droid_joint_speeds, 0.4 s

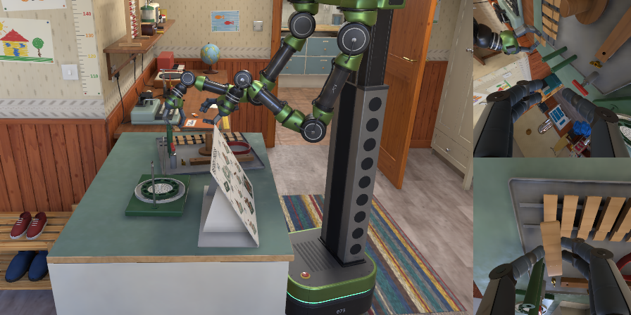R joints 19 25 83 26 -69 161, 678 -349 101, 5 20 -98, -100 -5 -6, 20, tips 0 -18 144, 12 19 146, -12 19 146. L joints -30 12 116 -12 -100 -40, 589 -80 234, 60 -62 -51, 5 66 -75, 30, tips 0 24 145, 12 -23 146, -12 -23 146. Torso joints 640. Base. Camera 993 1627 790, -28 -87 -39, -95 30 2

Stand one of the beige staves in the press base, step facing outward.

[-0.03, -0.31, 0.44, 0.66, -0.21, 0.03, 0.96, 0.000, 0.000, 0.000, 0.000, 0.000, 0.000, 0.000, 0.000, 0.000, -0.04, 0.01, -0.27, 0.00, 0.24, 0.07, 0.76, 0.000, 0.000, 0.000, 0.000, 0.000, 0.000, 0.000, 0.000, 0.000, 0.000, 0.000, 0.000, 0.000]
